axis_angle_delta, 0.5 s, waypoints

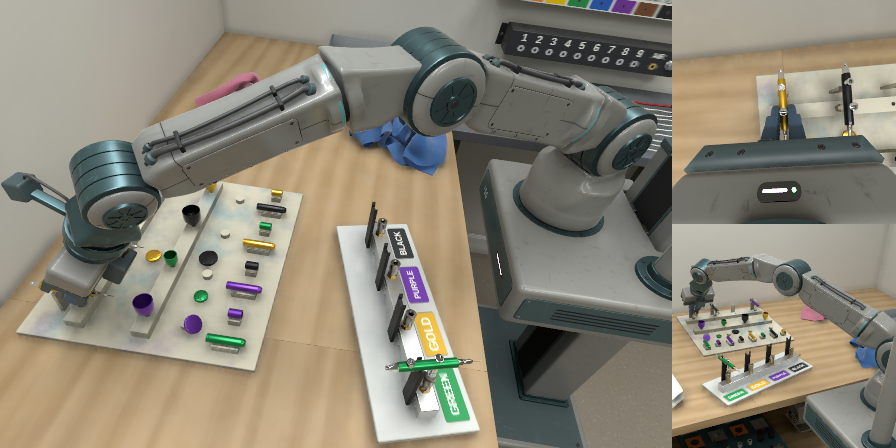R 778 353 856, 47 0 -88, 1 -100 0, 11. Base. Camera 441 654 1341, 3 -72 -70, -99 -13 9

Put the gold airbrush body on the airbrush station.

position: -2.9 -0.3 13.8; rotation: 0.03 -0.08 1.00 0.9; gripper: 0.0
base: 0.0 0.0 0.0
